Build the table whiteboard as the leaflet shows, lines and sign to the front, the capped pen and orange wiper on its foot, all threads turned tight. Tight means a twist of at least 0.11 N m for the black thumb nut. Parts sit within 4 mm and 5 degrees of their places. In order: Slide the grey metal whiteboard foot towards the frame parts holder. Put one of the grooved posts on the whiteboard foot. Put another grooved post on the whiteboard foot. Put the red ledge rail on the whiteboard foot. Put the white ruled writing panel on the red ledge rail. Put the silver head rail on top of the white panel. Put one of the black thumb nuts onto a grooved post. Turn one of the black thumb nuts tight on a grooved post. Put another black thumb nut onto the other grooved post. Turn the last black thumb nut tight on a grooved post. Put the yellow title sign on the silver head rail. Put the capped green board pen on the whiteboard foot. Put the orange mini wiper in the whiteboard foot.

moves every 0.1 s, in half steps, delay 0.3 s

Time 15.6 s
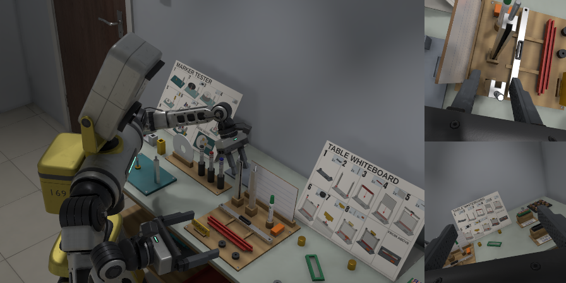C533 R500702473588507547546509412110e435769448 L530784639533587463426500433041e444756672

hold
L500500500500500500460
hold
hold
hold
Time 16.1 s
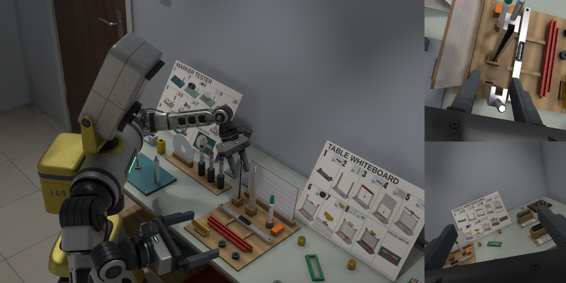C533 R500702473588507547546509412110e435769448 L531786638533587463426500433041e444756672

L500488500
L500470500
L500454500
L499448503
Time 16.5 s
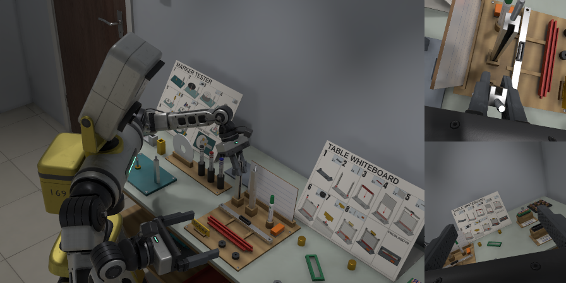C533 R500702473588507547546509412110e435769448 L531786638533587463426500433016e444756672

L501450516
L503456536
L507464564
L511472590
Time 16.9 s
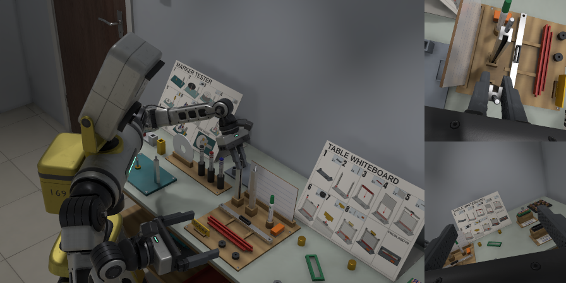C533 R500702473588507547546509412110e435769448 L531777639534587463426500433016e446753674

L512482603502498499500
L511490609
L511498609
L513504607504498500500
